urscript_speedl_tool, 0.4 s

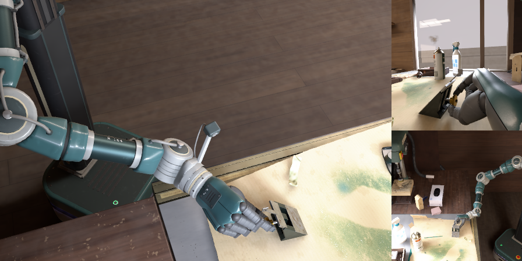R 143 774 382, 82 52 -22, 15 -58 -80, 10, tips 14 29 124, 16 64 125, 6 45 63, -10 43 56, -22 42 51. Camera 810, 1 79 62, 100 -1 0

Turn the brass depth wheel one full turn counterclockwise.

speedl(in_tool([0.000, -0.001, 0.001, 0.02, 0.00, 0.02]), a=5)
rq_move(218)
set_thumb([-0.003, -0.028, 0.006])
set_index([-0.002, 0.027, 0.006])
set_middle([0.000, 0.000, 0.000])
set_ring([0.000, 0.000, 0.000])
set_little([0.000, 0.000, 0.000])
